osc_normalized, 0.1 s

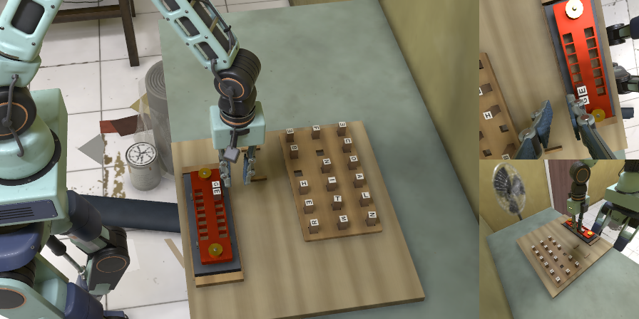R 431 -30 111, -1 1 -100, -100 0 1, 26. Base. Camera 324 -823 1162, 9 62 -78, 99 -15 0

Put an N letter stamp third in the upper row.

[0.152, 0.035, -0.002, -0.002, -0.004, 0.005, 0.62, 0.000, 0.000, 0.000]
